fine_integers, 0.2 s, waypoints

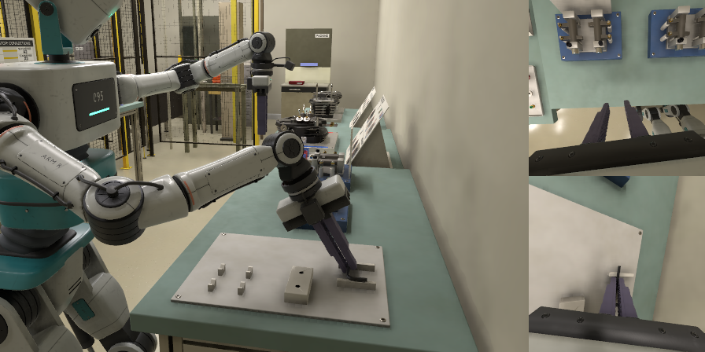R 691 -163 877, 50 4 -87, 87 -10 49, 5. L 470 420 1028, 0 0 -100, 0 -100 0, 34. Base. Camera 604 -969 1282, -9 96 -28, 100 9 0
69070,-16299,87735,20375,18702,5846,536,46951,42016,102767,-31403,10,-10,3414,0,0,0

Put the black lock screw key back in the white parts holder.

69064,-16323,87621,20359,18694,5846,0,46944,42014,102773,-31403,10,-12,3414,-27,-12,-3
